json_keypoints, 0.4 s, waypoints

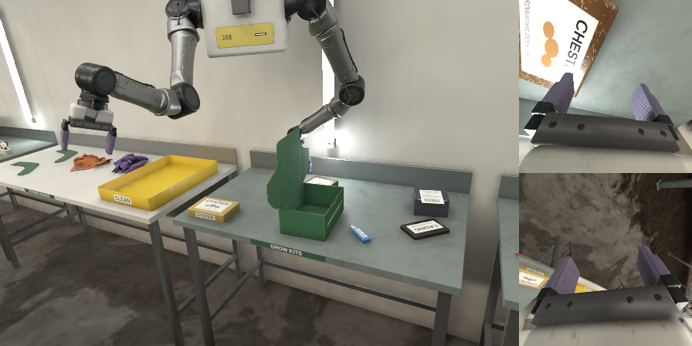R 624 -338 479, 21 -27 -94, 63 -69 34, 94. L -157 152 97, 5 0 -100, -25 -97 -1, 92. Base. Camera 1422 249 710, -92 -17 -36, -14 99 -9
{"right": {"points": [598.6, -305.9, 592.0, 588.2, -298.7, 459.7, 660.3, -377.9, 498.9]}, "left": {"points": [-162.8, 151.7, 216.5, -170.8, 97.4, 96.0, -142.4, 205.8, 97.3]}, "base": [0.0, 0.0, 0.000]}

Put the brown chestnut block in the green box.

{"right": {"points": [529.1, -301.7, 545.2, 515.9, -322.1, 414.6, 598.0, -382.6, 465.5]}, "left": {"points": [-154.5, 200.1, 227.9, -127.6, 144.8, 110.6, -128.1, 256.8, 111.1]}, "base": [0.1, 0.1, 0.000]}
